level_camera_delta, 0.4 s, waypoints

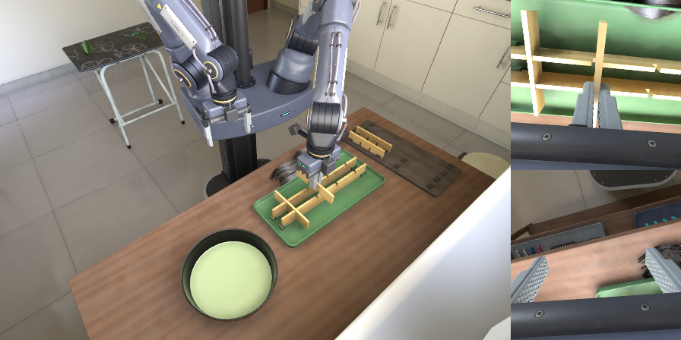R -98 585 703, 0 100 0, 88 0 47, 110. L 143 662 574, 1 100 -1, 80 0 60, 5. Base. Camera 748, -3 72 69, 100 4 0

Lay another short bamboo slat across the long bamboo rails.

R500500500500500500500 L498500500500500500495 B500500500
